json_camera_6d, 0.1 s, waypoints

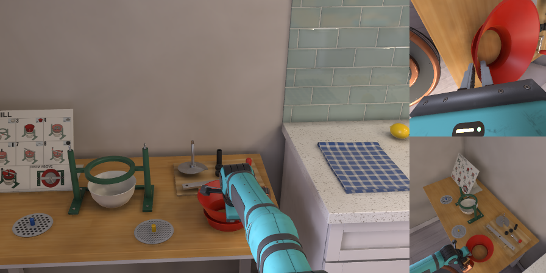R 81 243 1376, -2 57 82, -5 -82 57, 14. Camera 902, 0 -90 -44
{"arm": {"position": [0.081, 0.243, 1.376], "rotation": [-0.999, 0.027, -0.048, -0.049, -0.819, 0.571], "gripper": 0.014}}

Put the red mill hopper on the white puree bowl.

{"arm": {"position": [0.081, 0.243, 1.376], "rotation": [-0.999, 0.025, -0.047, -0.047, -0.823, 0.565], "gripper": 0.000}}
